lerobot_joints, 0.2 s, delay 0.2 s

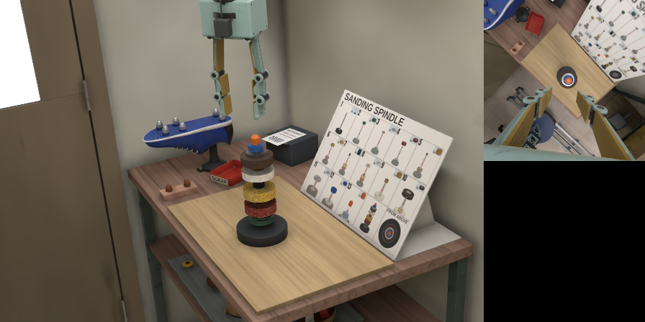R joints -19 38 93 0 48 162, 806 272 353, 2 0 -100, 61 -79 1, 68. Torso joints 230. Camera 225 -1036 858, 36 84 -41, 90 -43 -8
{"j1.pos": -19.3, "j2.pos": 37.6, "j3.pos": 93.3, "j4.pos": 0.0, "j5.pos": 48.2, "j6.pos": 161.7, "grip.pos": 39, "t1.pos": 229.9}

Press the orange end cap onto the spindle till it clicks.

{"j1.pos": -19.3, "j2.pos": 34.2, "j3.pos": 97.3, "j4.pos": 0.0, "j5.pos": 48.2, "j6.pos": 161.7, "grip.pos": 39, "t1.pos": 229.8}
